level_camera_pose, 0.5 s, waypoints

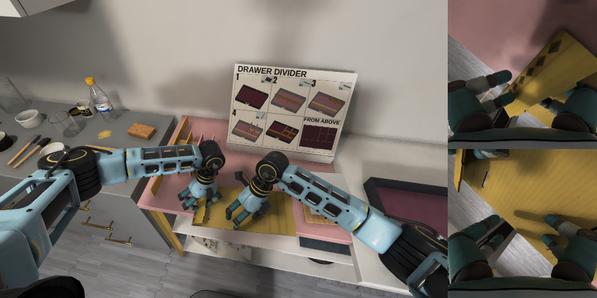R 57 593 238, -29 93 -20, 77 36 54, 66, tips 19 -41 125, 19 41 125, -19 41 125, -19 -40 125. L -86 615 289, -23 95 -20, 84 30 45, 27, tips 19 22 110, 19 -21 109, -19 -19 107, -19 21 109. Base. Head 10 49. Camera 619, 0 75 66, 100 0 0
R514648310471593480577536554066t500500500i500500500m500500500r500500500 L479654322477595480584530545027t500500500i500500500m500500500r500500500 B500500500 E500500

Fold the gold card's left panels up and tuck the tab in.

R515651310469592477576539553077i500512501m500511501 L475652328491599494595511529065t500529511i500486509m500482515r500514509
